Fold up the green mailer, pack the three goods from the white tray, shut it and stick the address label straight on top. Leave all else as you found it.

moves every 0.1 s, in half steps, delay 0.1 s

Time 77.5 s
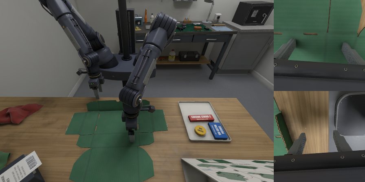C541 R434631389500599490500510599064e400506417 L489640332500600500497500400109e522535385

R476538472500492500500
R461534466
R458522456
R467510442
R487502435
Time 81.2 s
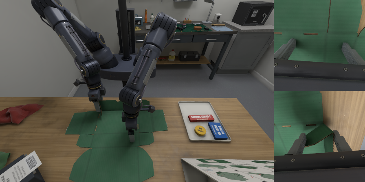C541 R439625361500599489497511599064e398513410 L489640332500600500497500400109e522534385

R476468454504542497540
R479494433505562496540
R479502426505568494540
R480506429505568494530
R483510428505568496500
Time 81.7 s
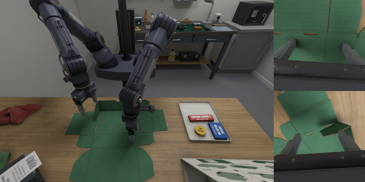C541 R433619346500600493543506590102e399517404 L489640332500600500497500400109e522534385

R491518430505568496500
R502530436505566496500
R509542439505568496500
R511546443505568496500
R514548442505568496500
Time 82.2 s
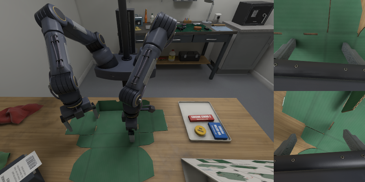C541 R432627328502600498589499545110e408531391 L489640332500600500497500400109e522534385

R516548443505568496500
R511538456502552496500
R504516479499524497500
hold
hold
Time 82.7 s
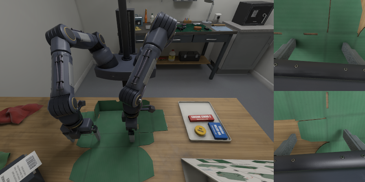C541 R435636317505600500600495503110e413543385 L489640332500600500497500400109e522534385

hold
R499512502
R499526502
R499526502
R501516503
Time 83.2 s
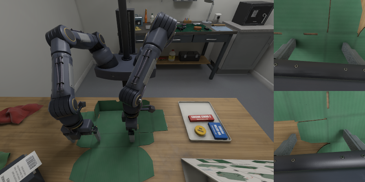C541 R434640317505600500600495503110e413545384 L489640332500600500497500400109e522534385

R506506501
R512504502
R519504503
R521500504
R519486503
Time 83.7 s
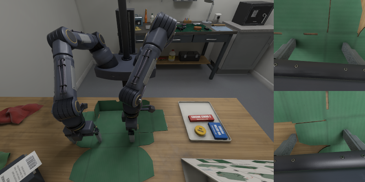C541 R436640317504600500600496503110e415545384 L489640332500600500497500400109e522534385

R517472502
R521462502
R525466504
R529470504
R534470504502498492500
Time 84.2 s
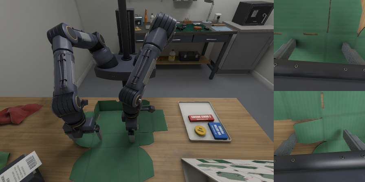C541 R438633317503600499600497503110e416540386 L489640332501600500497500400109e522534385

R541466503502498470500
R546464503502500449478e430506504
R545470505502500445500e424516503
R547480504503498450460e443524502
R552502504503498463460e473526495 L499520502499500502500
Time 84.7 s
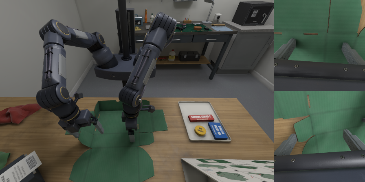C541 R444621318534594500594466503095e404540388 L489640332501600500497500400109e522535385

R556528504501498480460e498526490
R552554504502498496469 L501520503
R538568504500498509474
R533566501498500517500
R528568503498500521500
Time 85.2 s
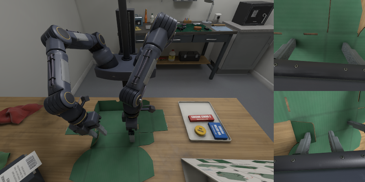C541 R455630318535594502594465503035e411545384 L489640332500600500497500400109e522534385

R514546503499500515500
R502510501498500508500
R488478501499500511500
R470448501498500521500
R451442499499500529500
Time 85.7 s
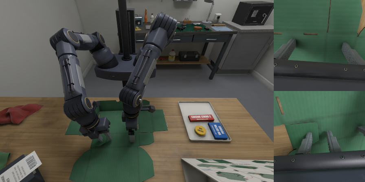C541 R456634318520598500598480503035e418543385 L489640332500600500497500400109e522534385

R443452502499498529500
R453450516500486518500
R475442535499470506540
R495458545499452502540
R509484548499436502540
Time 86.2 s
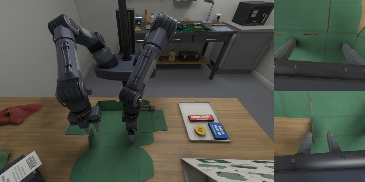C541 R445619323503600500598497519035e416530391 L489640332500600500497500400109e522534385

R515498549499428502540
R516498551499428502540
R515500550499428502528
R515500549499428502500
R515504549499428502500
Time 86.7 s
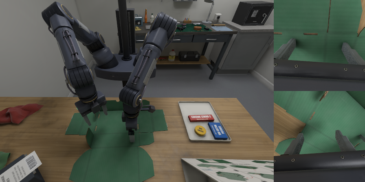C541 R449618337501600500559499581089e412523396 L489640332500600500497500400109e522534385

R515508549499428502500
R511522540500430500500e481506497
R509538527500434500500e484520487
R505568516499450502500e497534476
R503588506499472502500
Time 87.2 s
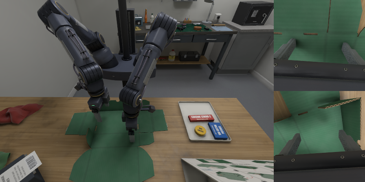C541 R452625346500600500505500600090e408526395 L489640332500600500497500400109e522534385

R499578502500488500500
R499554502
R502534501
R500526500
R500522500
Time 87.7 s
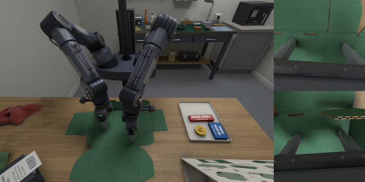C541 R452640347500600500496500600090e410533390 L489640332500600500497500400109e522535385

hold
hold
L500472504497500501460
L503426511496498500460
L514408539494498499460
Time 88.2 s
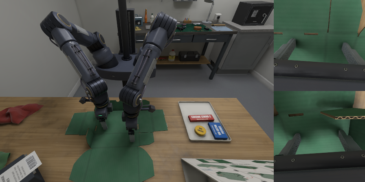C541 R452640347500600500496500600090e410533390 L489636333500600499497499400110e523529388

L526424572496498500500
L534442592497498501500
L534456599497496501468
L527472604
L518484608498498499500
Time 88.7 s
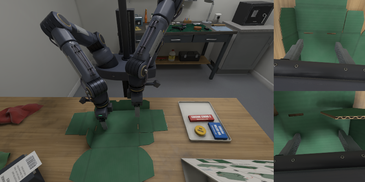C541 R452640347500600500496500600090e410533390 L496619354500600495500495400068e533509407

L514496613496498498500
L508506615496498500500
L503524607497498501500
L503544589498496499500
L503574551498496499500
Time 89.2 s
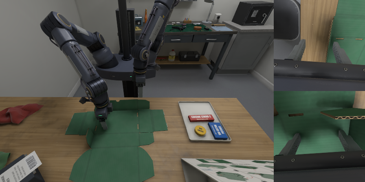C541 R452640347500600500496500600090e410533390 L499621384500600491502491400064e532500420

L504594513498498499500
L523578487
L542542470
L545518451
L532506438
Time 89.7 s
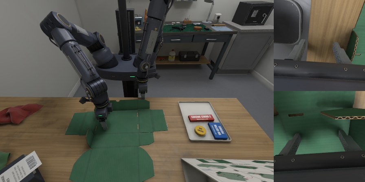C541 R452640347500600500496500600090e410533390 L505639384501599490504490401064e526508407

L510500433
L491498430
L470496437
L452494448
L438490468
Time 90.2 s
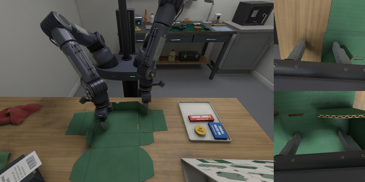C541 R452640347500600500496500600090e410533390 L503639366501599490504490401063e530514401

L429486488
L431486512
L440486525
L462488516499500502500
L485492499499500502460
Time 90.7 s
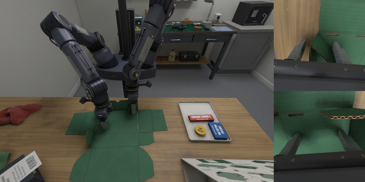C541 R452640347500600500496500600090e410533390 L486635366501599489503489401064e520513401

L497496492500500500460
L502500496500500500460
hold
hold
L501500503500500500460
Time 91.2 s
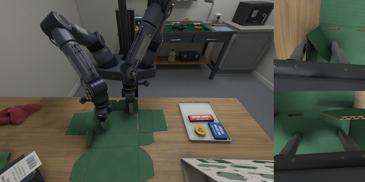C541 R452640347500600500496500600090e410533390 L486635365501599489504489401037e520513401

L500500500500500500490
L500500500500500500490
L500500500500500500496
hold
L500500500500500500483
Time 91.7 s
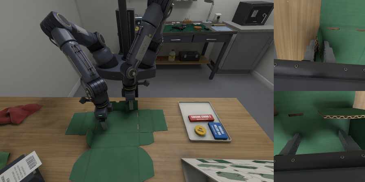C541 R452640347500600500496500600090e410533390 L486635365501599489504489401027e520513401

hold
hold
L501500503
L501500503502500501540
L501500503502500501540
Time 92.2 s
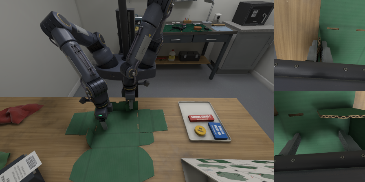C541 R452640347500600500496500600090e410533390 L486635365501599489504489401016e520513401

L500500500500500500540
hold
hold
hold
L505494498
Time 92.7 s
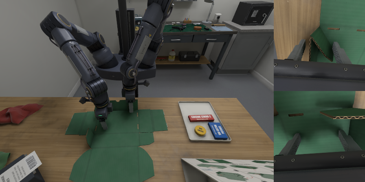C541 R452640347500600500496500600090e410533390 L486635365500599489504489401063e520513401

L529474492
L549448487
L548428491
L536422492500496500540
L529450470504472502540
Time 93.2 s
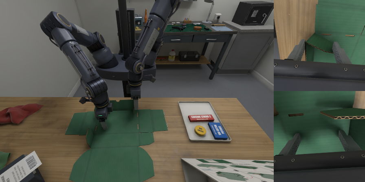C541 R452640347500600500496500600090e410533390 L495623363500599489504489401063e532506410

L528486442504446505540
L529502427506432505540
L527504426506430505527
L523506429504432505500
L518512430504432505500
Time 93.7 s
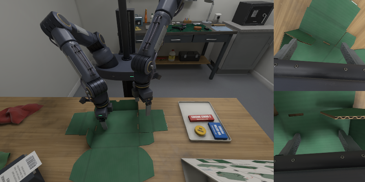C541 R452640347500600500496500600090e410533390 L502619347501600494555495417107e531512402

L510526433503432506500
L502538436503432506500
L495544439504432505500
L492546442504434505500
L491548444503434506500
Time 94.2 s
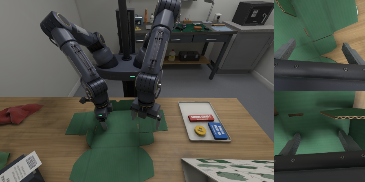C541 R452640347500600500496500600090e410533390 L503629327498600499596502473110e524527389

L491546448503436506500
L494528468501462503500
L497508489499488502500
L500498500
hold
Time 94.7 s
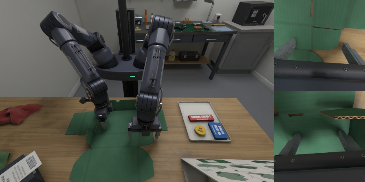C541 R452640347500600500496500600090e410533390 L501636320495600500600505504110e521536384

hold
hold
L499514502
L497526501501500498500
L500524500
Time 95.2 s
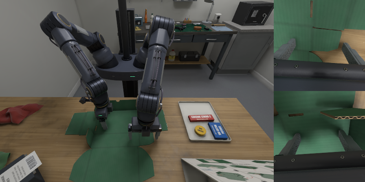C541 R452640347500600500496500600090e410533390 L501639320495600500600505504110e520537383

L500514500
L495508502
L488502501
L481502502
L481500502
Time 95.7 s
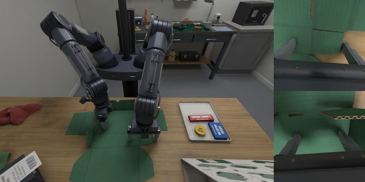C541 R452640347500600500496500600090e410533390 L500640320497600500600503504110e518539383

L484486501
L482470500
L478462500
L474464502
L470468502
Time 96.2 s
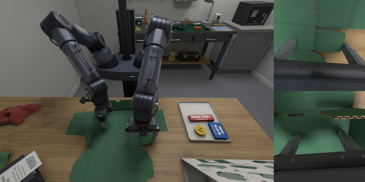C541 R452640347500600500496500600090e410533390 L498634319497600500600503504110e517535385

L465472502500500509500
L461468502500500531500
L454464501498500553478
L462468500498500555500
L470472501498500546460
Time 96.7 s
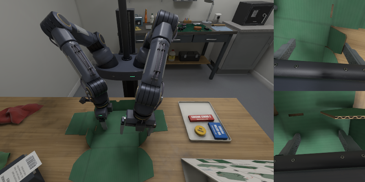C541 R452640347500600500496500600090e410533390 L490625319470595499595530503110e528532386

L470488501499500529460
L466506500499500511460
L462524500500500496465
L464540500501500485465
L469562500500500478500
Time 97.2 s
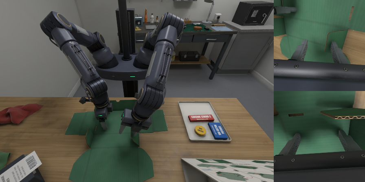C541 R452640347500600500496500600090e410533390 L481628319463593499593537503040e526536384

L476572499499500475500
L489548499499500484500
L500510500499500493500
L515478501501500489500
L532448503502500479500
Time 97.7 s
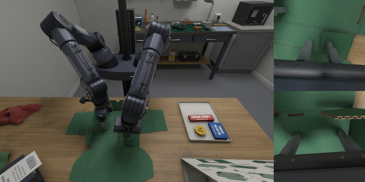C541 R452640347500600500496500600090e410533390 L479636319478598499597522503033e516539383

L550442503501500471500
L557456503501502471540
L539458502500518482540
L512454502502538496540
L505462503503554504540
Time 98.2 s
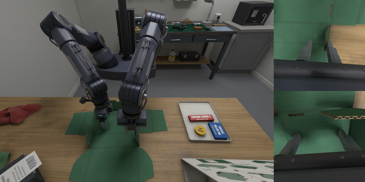C541 R452640347500600500496500600090e410533390 L489622319496600501599504489042e514532387

L509476505504560505540
L513486509504564505540
L517492511504564505539
L520496513504566505500
L519500515504566505500
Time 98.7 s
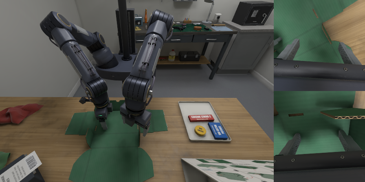C541 R452640347500600500496500600090e410533390 L493618322494599508575510435106e521532386

L518506514504564505500
L514512512504564505500
L510518507504566505500
L504524505505564503500
L501538503503554504500
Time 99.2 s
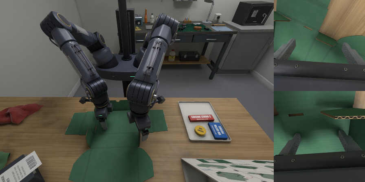C541 R452640347500600500496500600090e410533390 L496622324498599516523516404110e523537383

L500548504503542504500
L501532512502524501500
L500504518
L499484520
L499476524
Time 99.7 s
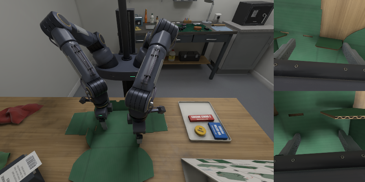C541 R452640347500600500496500600090e410533390 L496627327500599517504517401110e524538383

L498470535
L498470544
L497474555
L497480559
L497492559498500499500
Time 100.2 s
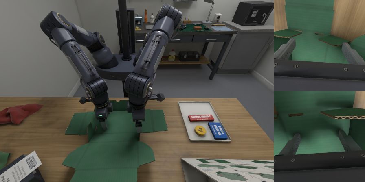C541 R452640347500600500496500600090e410533390 L496619337500599515504515401110e528526390

L498504555491500500500
L499514545482500500500
L499520533478500500500
L499522520487498500500
L500524509498498499460
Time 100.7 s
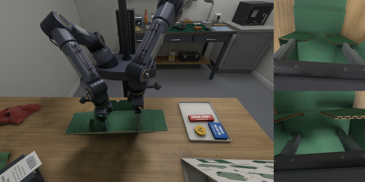C541 R452640347500600500496500600090e410533390 L495621346500600498503498400110e530516399

L501522507504500500460
L502524510504500500460
L500526509
L499526506504500500460
L498524504
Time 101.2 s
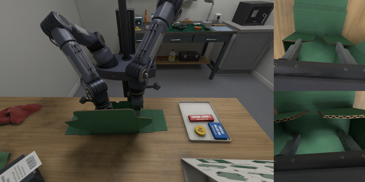C541 R452640347500600500496500600090e410533390 L495624347500600498503498400058e529516398

L498520504
L499516502
L499516502
L499516502
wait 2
R500472504 L499516502
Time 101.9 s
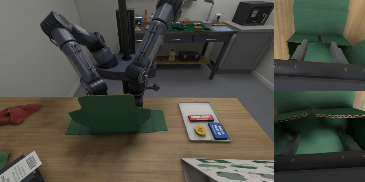C541 R452640347500600500496500600090e410533390 L495624347500600499503499400053e529517398

R498424508500504500500
R495400509498526499500
R488412510501548498520
R468442506503560499500
R448460505501568498500
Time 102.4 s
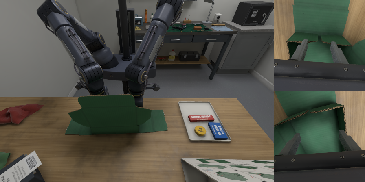C541 R449620348501600501527499596090e407520400 L494624347500600499503499400053e529517398

R435482505501568498500
R428494504503568499500
R427500503504568497500
R428500504502568496500
R428502504501566498500
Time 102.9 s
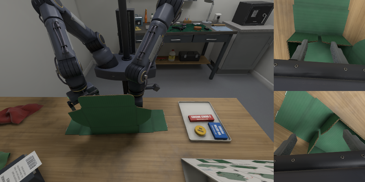C541 R428618349504600501584496554110e400515407 L494624347500600499503499400053e529517398

R429504502503568499500
R440522498503568499500
R452544493501564498500
R468576488500542500500
R485590485500520500500
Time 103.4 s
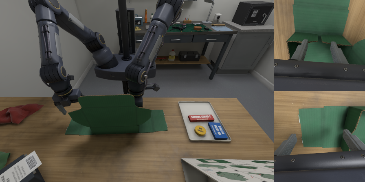C541 R415628348505600500600495507110e397518405 L494624347500600498503498400053e529517398

R496562491
hold
R502500501
hold
R500502500
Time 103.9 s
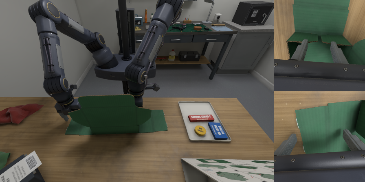C541 R414636347505600500600495504110e398522401 L494624347500600498503498400053e529517398

R500512500e495510493
R500522500e495516488
R502522501e499516488
R502514501e502510492
R506506501e505506496
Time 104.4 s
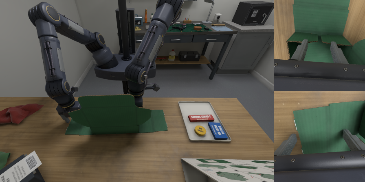C541 R414640346505600500600495504110e397525399 L494624347500600498503498400053e529516398

R512504502e507504495
R517504502500500500500e506502497
R517500502
R515488501
R511474501
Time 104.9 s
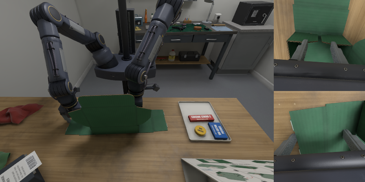C541 R416640346503600500600497504110e399524399 L494624347500600499503499400053e529517398

R515460501499500493500
R520452501500500487500
R528444503501500476500
R537438503502498465500
R546440503502498454500
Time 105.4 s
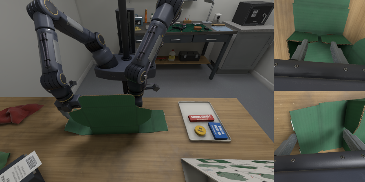C541 R420626347518598501598482503110e392520405 L494624347500600499503499400053e529517398

R553446502502500445500
R553460502503500443500
R550478503502498447500
R544496502501498462500
R533516501500500478500
